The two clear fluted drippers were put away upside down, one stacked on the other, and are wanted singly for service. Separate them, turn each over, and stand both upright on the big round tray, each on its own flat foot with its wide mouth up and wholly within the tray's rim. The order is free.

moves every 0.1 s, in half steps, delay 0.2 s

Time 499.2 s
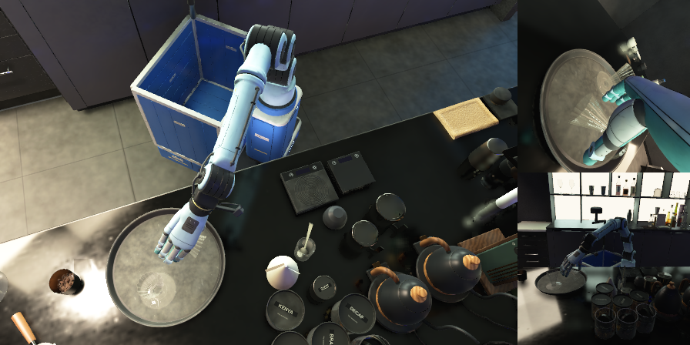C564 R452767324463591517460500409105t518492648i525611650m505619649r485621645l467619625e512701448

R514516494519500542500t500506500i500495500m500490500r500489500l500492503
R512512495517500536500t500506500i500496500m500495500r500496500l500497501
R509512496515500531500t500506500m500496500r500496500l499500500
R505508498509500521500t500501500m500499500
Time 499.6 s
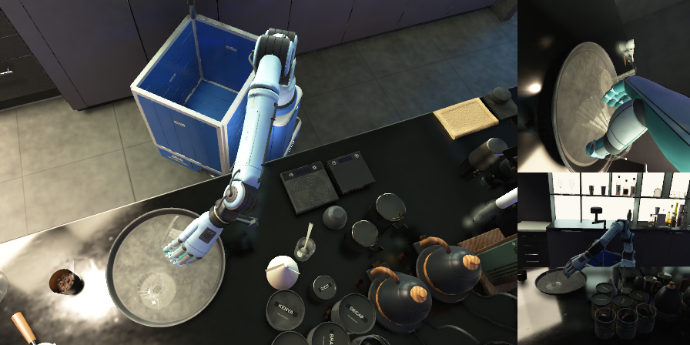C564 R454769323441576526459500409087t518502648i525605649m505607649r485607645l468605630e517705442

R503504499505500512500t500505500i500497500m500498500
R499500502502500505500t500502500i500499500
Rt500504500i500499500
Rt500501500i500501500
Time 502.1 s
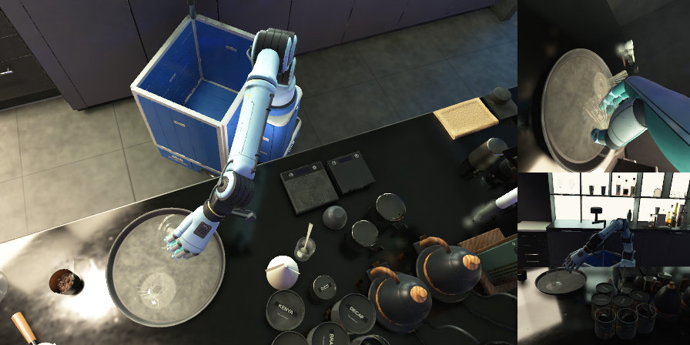C564 R454761324459589519459501409044t518524648i525587650m505586649r485581645l467583630e512700448

R488480505480500457500
R487480507480500457500
R486484506481502458500
R486488506481502458500
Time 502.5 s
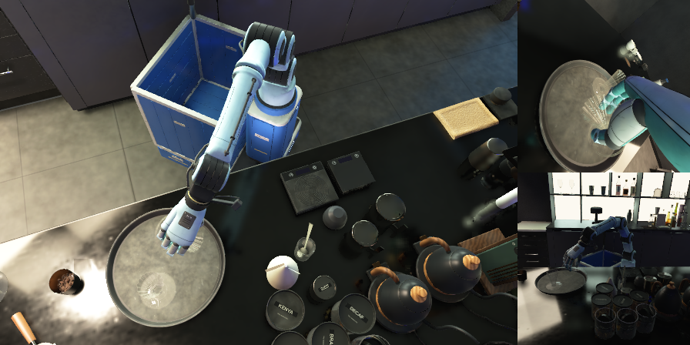C564 R453757324483598508460500408044t518524648i525586650m505586649r485581645l467583630e506698452

R487492507481500458500
R487494507481500458500
R487496507481500458500
R487500507481502458500
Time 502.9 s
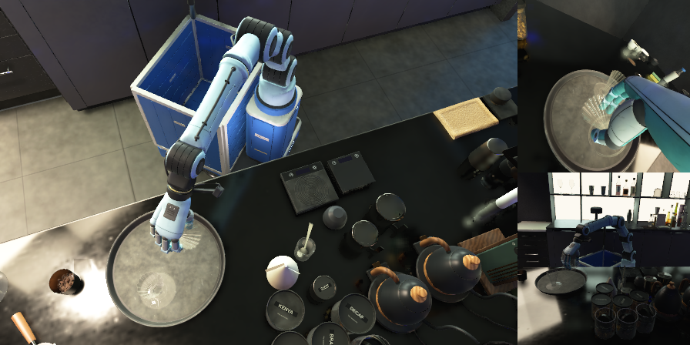C564 R452755324508600497460500408044t518524648i525586650m505586649r485581645l467583630e500698455

R487504507481500458500
R487508507481500458500
R487510507481500458500
R490512506482500457500
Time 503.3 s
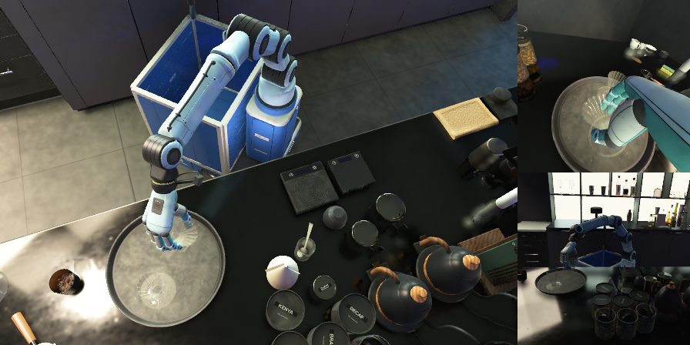C564 R451755325533593486460500409044t518524648i525586650m505586649r485581645l467583630e494699457

R491516504482500457500
R491518504483500459500
R491520504484502462500e469512499
R494526503485502465500
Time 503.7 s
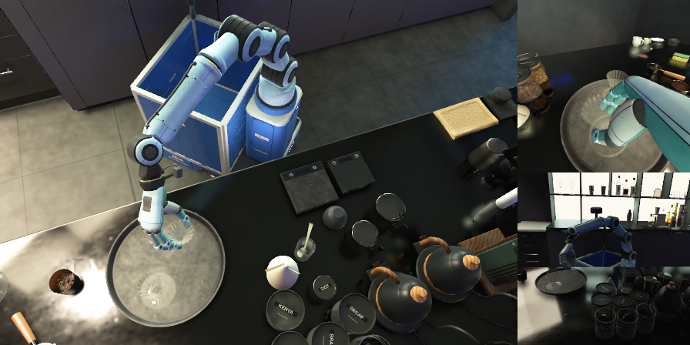C564 R451757325555580476460501408044t518524648i525586650m505586649r485581645l467583630e488702458

R495530502487502473500
R497532501492500482500
R499524502
R499514502
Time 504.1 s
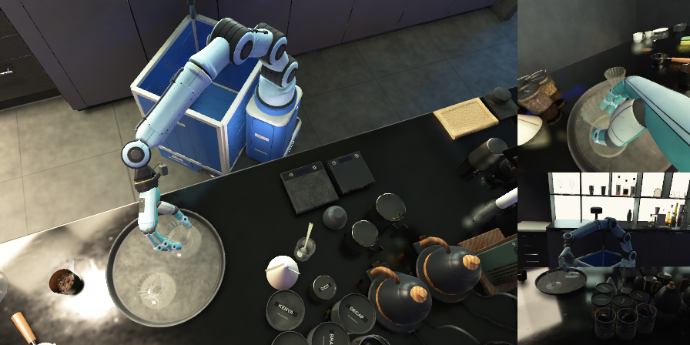C564 R450761325569565469459500409044t518524648i525586650m505586649r485581645l467583630e484704457

hold
hold
Rt500514497i500491498m500497499
Rt500505500i500497500m500499500
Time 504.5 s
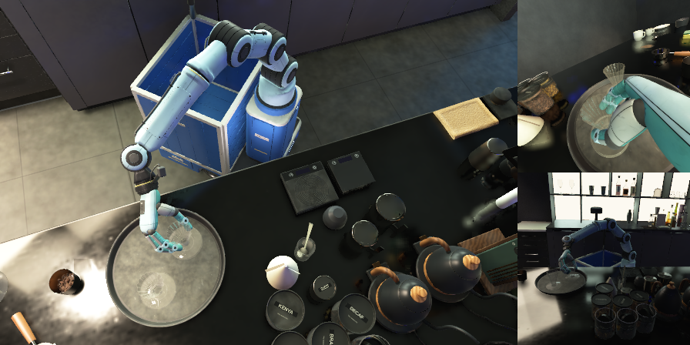C564 R450763325571563469459500409044t518524648i525586650m505586649r485581645l467583630e483705457

Rt500499500i500501500m500501500
Rr500501500l500501500
Ri500501500m500501500r500502500l500502500
Rt501500500m500501500r500502500
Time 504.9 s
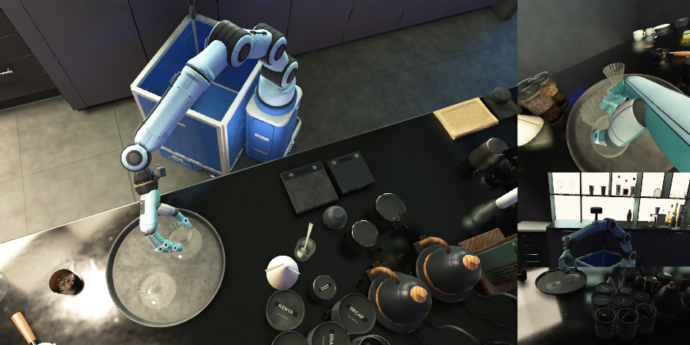C564 R450763325571563469459500409048t517522648i525588650m505587649r485581645l467583630e483705457

Rt501498500i500503500m500503500r500504500l500504500
Rt500494499i500507499m500507500r500508500l500509500
Rt500493499i500507499m500507500r500512500l500511500
Rt500496500i500504500l500509500
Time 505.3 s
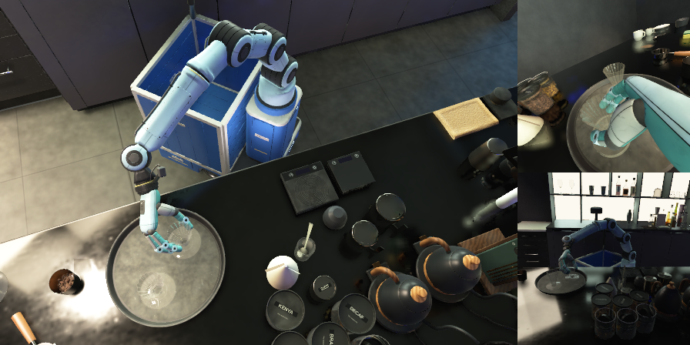C564 R450763325571563469459500409054t518520648i525592650m505591649r485587645l467589630e483705457

Rl500505500
Ri500499500
R497498501t500499501i500501500m500502501r500502500l500502500
R479482509t500496500i500504500m500505500r500505500l501504500
R458462519t500493500i500508500m500508500r500508500l500508500
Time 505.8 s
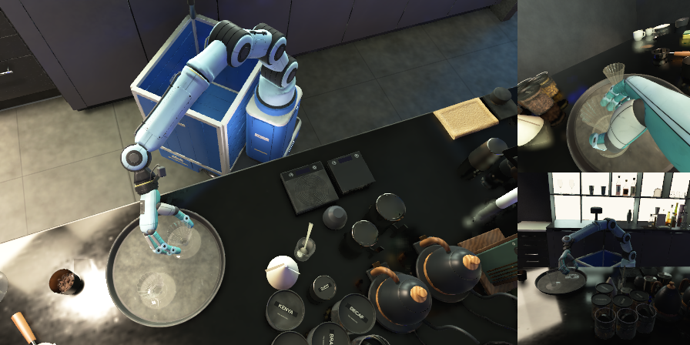C564 R450763325571563469459500409062t518515648i525596649m505595649r485596645l467598630e483705457

R435440529t500490500i500510500m500510500r500510500l501506500
R426426533t500489500i500510500m500510500r500511500l500506498
R426412533t500489500i500510500m500510500r500511500l500509496
R437402530t500489500i500510500m500510500r500510500l499511495
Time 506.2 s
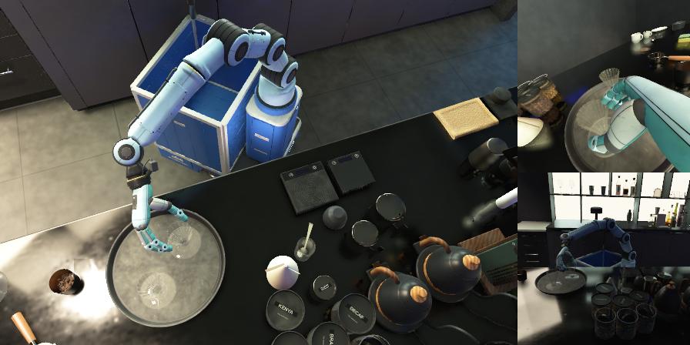C564 R442756329571563469459500409082t518506648i525606649m505606649r485606645l468606630e479705459

R448402525t500490500i500509500m500511500r500510500l499510496
R461410518t500493499l500506497
R473426513i500504500
R482444508
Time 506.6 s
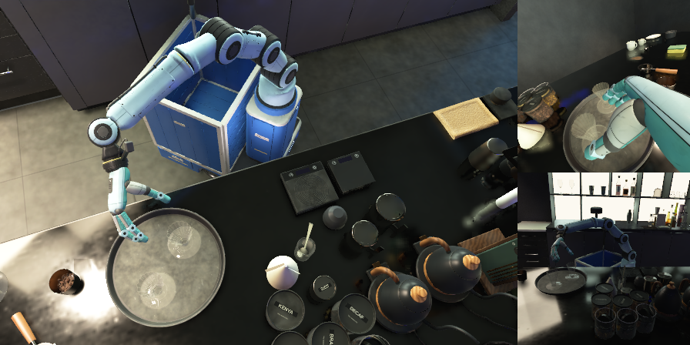C564 R431739334571563469459500409110t518491648i525619649m504619649r485620645l466620624e475705460

R490466506
Rl499504498
hold
hold
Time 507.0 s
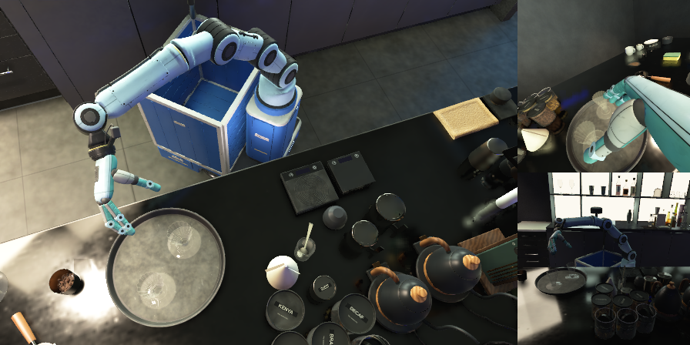C564 R428730335571563469459501409114t518490647i525622649m504621649r485621645l468617626e473706460

R500500500
hold
hold
hold
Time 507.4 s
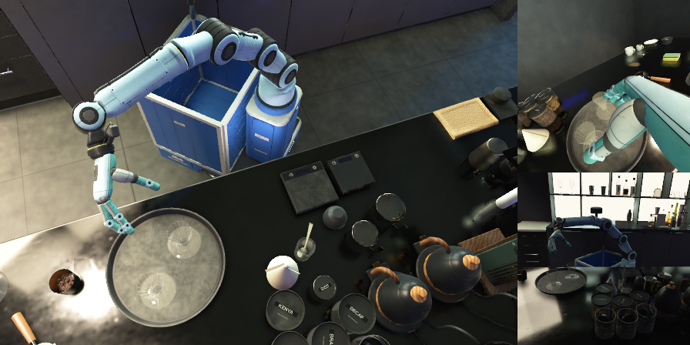C564 R428730335571563469459500409114t518490647i525622649m504621649r485621645l468619625e473706460

hold
hold
hold
hold
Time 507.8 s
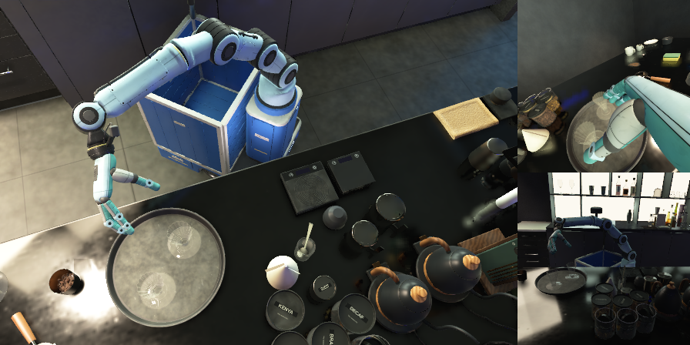C564 R428730335571563469459500409114t518490647i525622649m504621649r485621645l467619624e473706460

hold
hold
hold
hold
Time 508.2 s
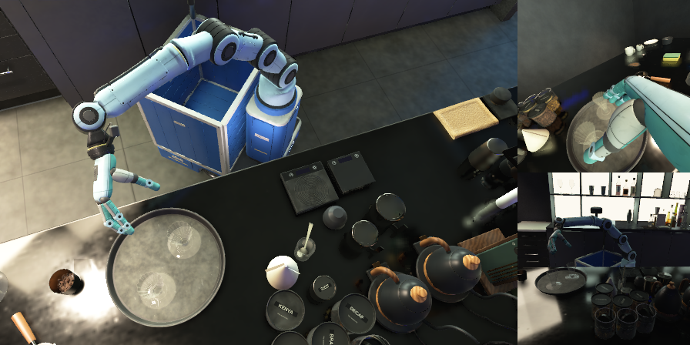C564 R428730335571563469459500409114t518490647i525622649m504621649r485621645l467619624e473706460

done
